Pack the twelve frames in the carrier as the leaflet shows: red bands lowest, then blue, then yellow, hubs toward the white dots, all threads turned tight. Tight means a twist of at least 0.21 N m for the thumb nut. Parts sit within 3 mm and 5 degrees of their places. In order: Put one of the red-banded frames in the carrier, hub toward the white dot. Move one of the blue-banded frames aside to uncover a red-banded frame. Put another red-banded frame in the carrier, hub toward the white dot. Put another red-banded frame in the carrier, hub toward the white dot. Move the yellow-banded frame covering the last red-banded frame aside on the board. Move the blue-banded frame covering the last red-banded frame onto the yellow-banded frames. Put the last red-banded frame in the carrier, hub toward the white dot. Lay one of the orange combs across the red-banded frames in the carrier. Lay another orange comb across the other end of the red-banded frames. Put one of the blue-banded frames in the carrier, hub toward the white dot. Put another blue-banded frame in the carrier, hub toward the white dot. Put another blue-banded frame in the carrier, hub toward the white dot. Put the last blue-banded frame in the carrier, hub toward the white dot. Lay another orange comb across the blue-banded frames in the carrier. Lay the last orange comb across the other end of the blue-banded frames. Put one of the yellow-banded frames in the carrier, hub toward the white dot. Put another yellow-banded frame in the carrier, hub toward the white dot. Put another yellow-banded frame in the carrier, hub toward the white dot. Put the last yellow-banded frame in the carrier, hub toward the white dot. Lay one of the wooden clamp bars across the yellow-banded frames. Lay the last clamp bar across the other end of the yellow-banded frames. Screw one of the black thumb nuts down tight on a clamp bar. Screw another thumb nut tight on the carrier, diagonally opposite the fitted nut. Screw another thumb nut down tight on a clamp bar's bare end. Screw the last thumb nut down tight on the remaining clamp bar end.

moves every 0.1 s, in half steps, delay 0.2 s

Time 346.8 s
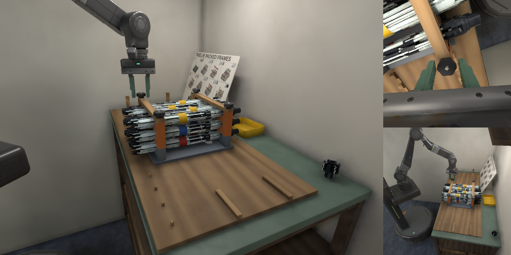C522 R454549437500600500406500465039e391431403

R498498499500384500500
R498500501500384500500
R498498501499386498500
R498498499499386498500
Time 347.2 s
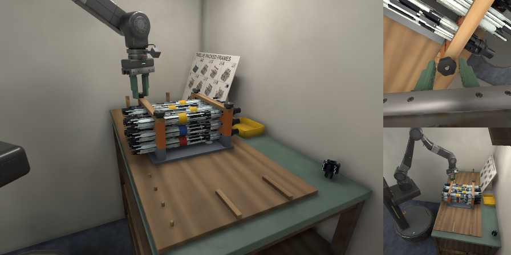C522 R454549437500600500466500406039e391431403

R498498499500384500500
R498498499500384500500
R498498499500386500500
R498498499500386500500
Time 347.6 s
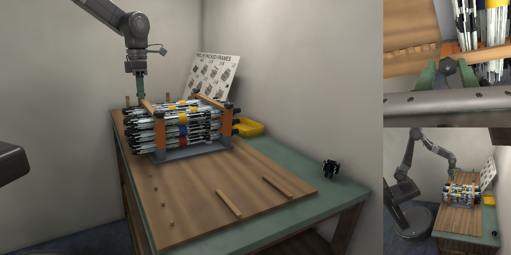C522 R454549438500600500551500414039e391431403

R498498499500384500500
R498498499500384500500
R498498499499386498500
R498500499499386498500
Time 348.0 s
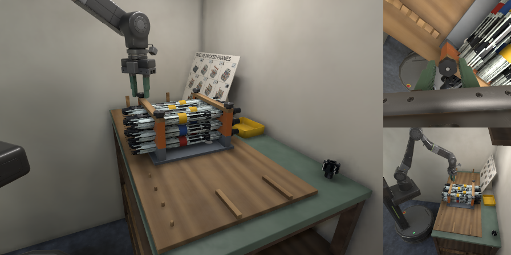C522 R454549437500600500599500483039e391431403

R496498499500384500500
R498498499500384500500
R499498498500384500500
R497498497500386500500
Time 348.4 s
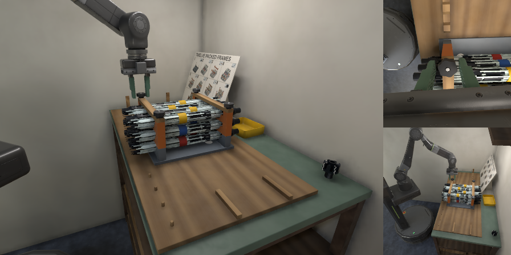C522 R453549437500600500576500565039e391431403

R498498499502390499500
R498498499502408499500
R498498499500434500461
R498498499500466500500
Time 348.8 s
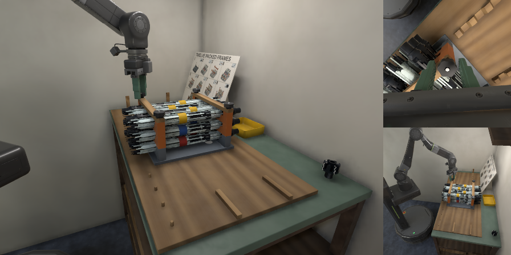C522 R454549437500600501503499600039e391431402

hold
R498498499499498498500
hold
R498498499500500500500
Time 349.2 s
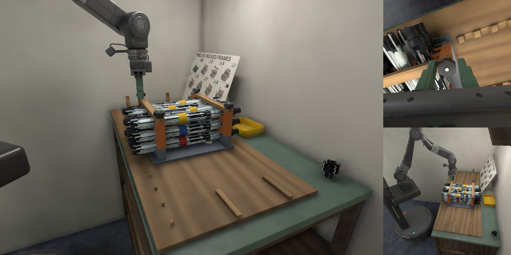C522 R454549437500600500481500598030e391431403

R498498499500504500500
R498498499500524500500
R498498499500548500500
R498498499500574500500
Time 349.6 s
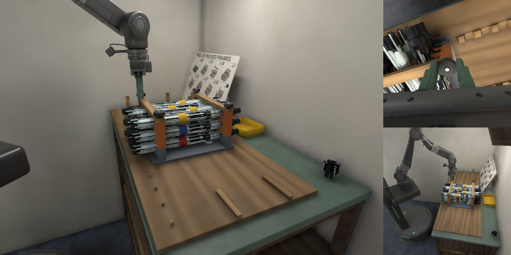C522 R454549437500600500484500599030e391431403

R498498499500596500500
R498498499500606500500
R498498499500606500500
R498498499500606500500
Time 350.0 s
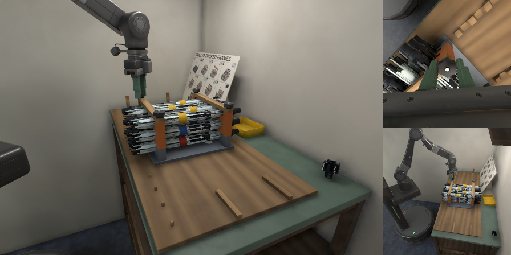C522 R454549437500600500543500590030e391431403

R498498499500608500500
R497498497500608500500
R495498497500608500500
R495498497500608500500
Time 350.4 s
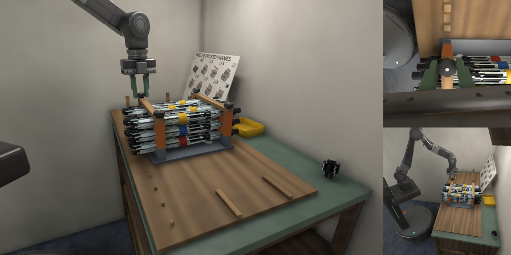C522 R454549438500600500595500531030e391431403

R495498497500606500500
R495498497500606500500
R495498497500608500500
R495498497500608500500
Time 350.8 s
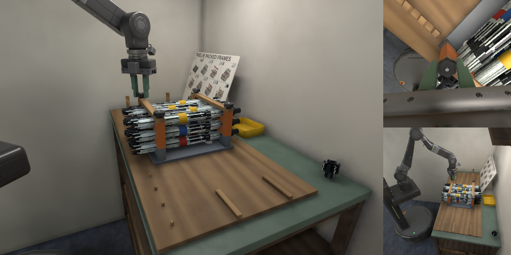C522 R454549438500600500588500453030e391431403

R493498498500608500500
R493498498500608500500
R494498500500608500500
R494498500501606502500
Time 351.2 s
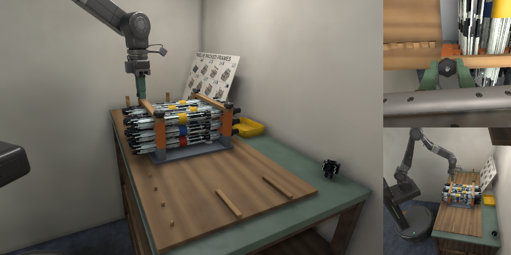C522 R454549437500600500526500403030e391431403

R494498500501606502500
R494498500501608502500
R494498500500604500500
R496498499500588500500
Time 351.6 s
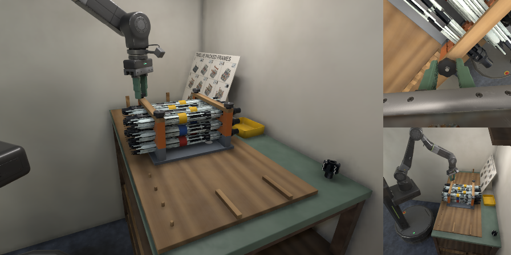C522 R454549437500600500448500415030e391431403

R496498499500570500500
R496498499500552500500
R496498499500538500500
R496498499500528500500
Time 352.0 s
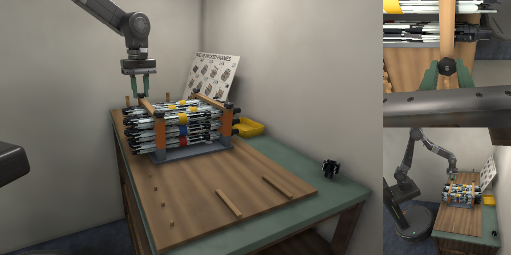C522 R454549437500600500408500460029e391431403

R496498499500520500500
R496498499500512500500
hold
hold
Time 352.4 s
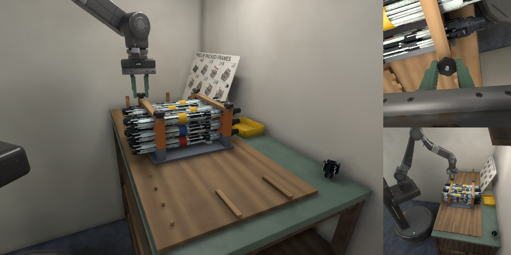C522 R454549437500600500403500477029e391431403

R496498499500502500513
hold
hold
hold
hold
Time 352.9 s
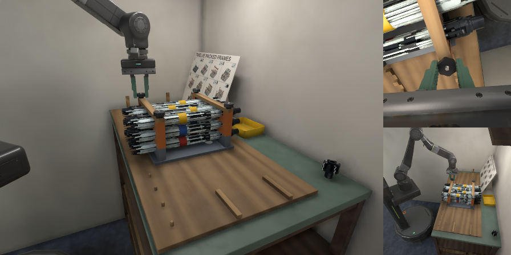C522 R454549437500600500402500478033e391431403

hold
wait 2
R499482498
R498462499500500500518
R493432496
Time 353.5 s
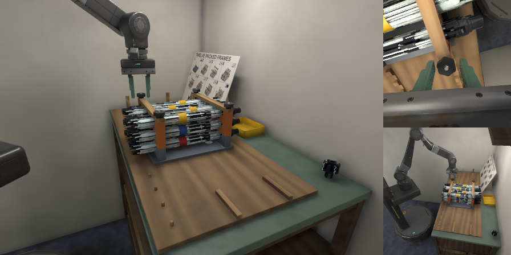C522 R454548437500600500402500478042e391430402

R483406492
R462390483
R439392473
R427408467
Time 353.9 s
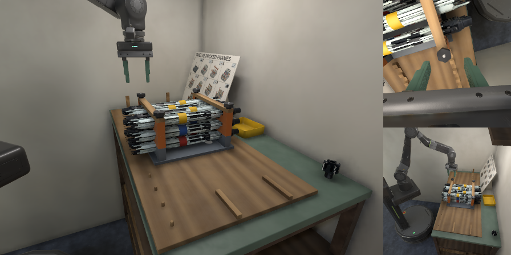C522 R450529436500600500402500479060e381423394

R430432469
R451468478
R474498488
R491514496
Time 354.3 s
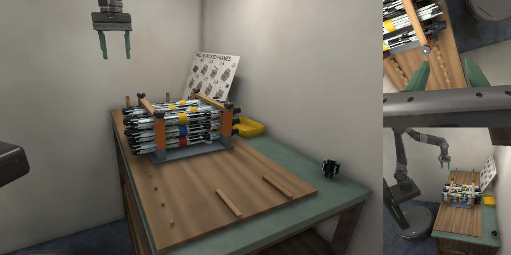C522 R436514429500600500402500479060e367417382

R496516499
R498510501
hold
hold
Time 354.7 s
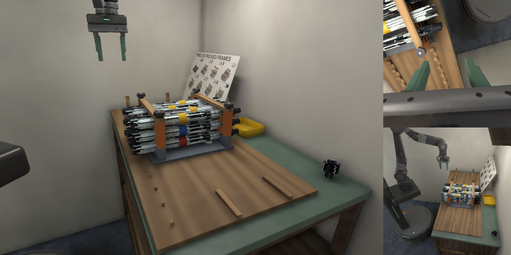C522 R435517429500600500402500478060e367417383

hold
hold
hold
hold
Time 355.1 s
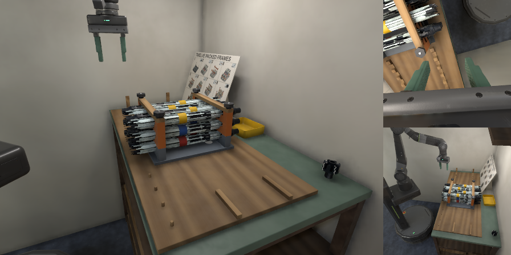C522 R435517429500600500402500478060e367417383

hold
hold
hold
hold
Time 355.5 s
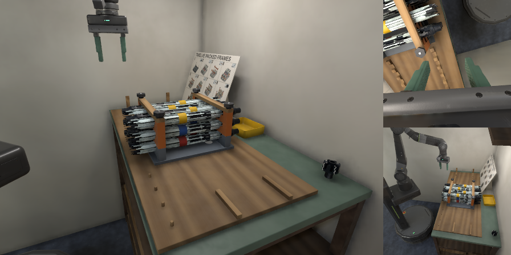C522 R435517429500600500402500478060e367417383

done
